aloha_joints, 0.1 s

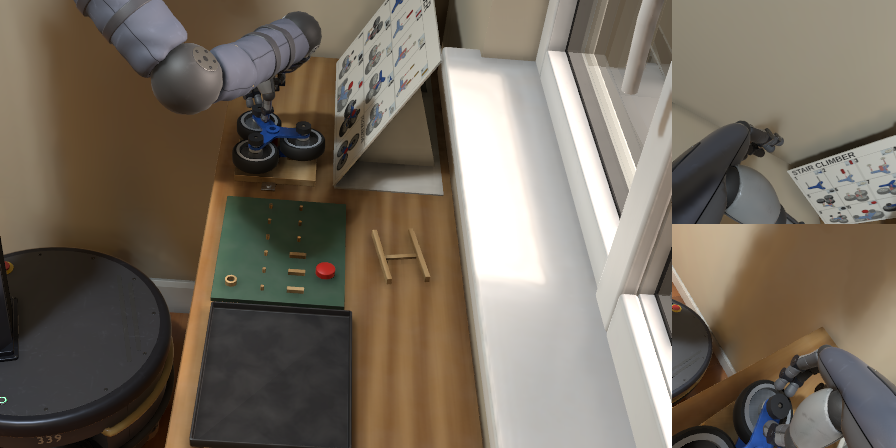R joints 44 41 -71 94 89 -60 -64, 425 -106 836, 0 0 -100, -21 98 0, 35, tips 16 22 125, 24 72 125, 7 72 125, -10 41 66, -21 40 59. L joints 87 -7 -36 71 26 -115 41, 610 -23 1313, 0 0 -100, -100 0 0, 96, tips 15 12 123, 21 -106 124, 4 -106 125, -13 -107 122, -28 -104 102. Torso joints 782. Camera 110 -1605 1815, 24 74 -63, 97 -24 8
[1.520, -0.115, -0.636, 1.247, 0.453, -2.009, 0.718, 1.00, 0.015, 0.012, 0.123, 0.021, -0.106, 0.124, 0.004, -0.106, 0.125, -0.013, -0.107, 0.122, -0.028, -0.104, 0.102, 0.769, 0.713, -1.239, 1.639, 1.549, -1.040, -1.114, 0.36, 0.016, 0.022, 0.125, 0.024, 0.072, 0.125, 0.007, 0.072, 0.125, -0.010, 0.041, 0.066, -0.021, 0.040, 0.059, 0.782]

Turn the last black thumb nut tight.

[1.520, -0.116, -0.637, 1.247, 0.452, -2.010, 0.719, 1.00, 0.015, 0.012, 0.123, 0.021, -0.106, 0.124, 0.004, -0.106, 0.125, -0.013, -0.107, 0.122, -0.028, -0.104, 0.102, 0.739, 0.747, -1.229, 1.691, 1.484, -0.964, -0.969, 0.25, 0.015, 0.029, 0.125, 0.024, 0.067, 0.125, 0.007, 0.067, 0.125, -0.010, 0.041, 0.066, -0.021, 0.040, 0.059, 0.782]
